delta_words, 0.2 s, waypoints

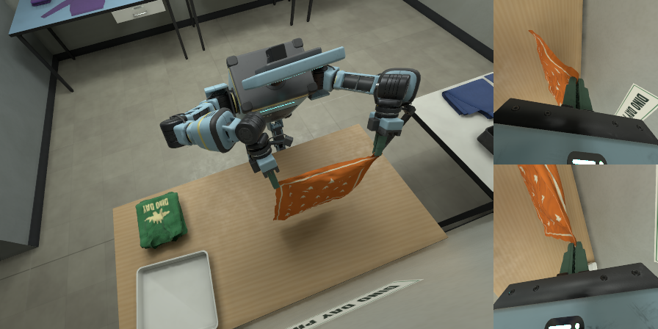R 43 670 301, 32 84 -44, 22 -52 -83, 2. L 391 674 410, -2 83 -55, 4 -55 -83, 3. Base. Camera 1131, -6 87 49, 100 7 0

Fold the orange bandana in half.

R left 7 down 2 away 15 tipaway 3 tipleft 1 close 2 L left 4 down 1 away 16 tipaway 3 cw 2 open 2
